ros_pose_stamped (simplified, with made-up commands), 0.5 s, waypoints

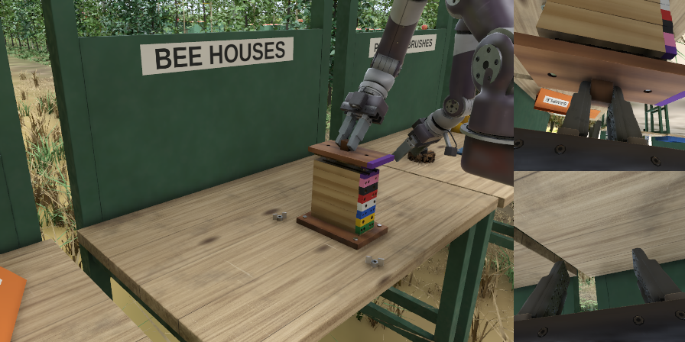R 507 -190 113, 64 1 -77, -1 100 0, 76. L 425 160 225, -10 64 -76, -99 -15 1, 23. Base. Camera -268 900 514, 77 -54 -34, -57 -82 0
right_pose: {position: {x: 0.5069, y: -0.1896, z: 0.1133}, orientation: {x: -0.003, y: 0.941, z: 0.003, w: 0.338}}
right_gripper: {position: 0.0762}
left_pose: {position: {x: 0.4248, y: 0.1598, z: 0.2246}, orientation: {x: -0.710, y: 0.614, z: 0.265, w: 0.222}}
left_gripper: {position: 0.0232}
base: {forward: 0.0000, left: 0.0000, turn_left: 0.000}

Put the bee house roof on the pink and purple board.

right_pose: {position: {x: 0.5069, y: -0.1896, z: 0.1134}, orientation: {x: -0.003, y: 0.941, z: 0.003, w: 0.338}}
left_pose: {position: {x: 0.4248, y: 0.1595, z: 0.2206}, orientation: {x: -0.710, y: 0.614, z: 0.262, w: 0.224}}
left_gripper: {position: 0.0014}
base: {forward: 0.0000, left: -0.0001, turn_left: 0.000}
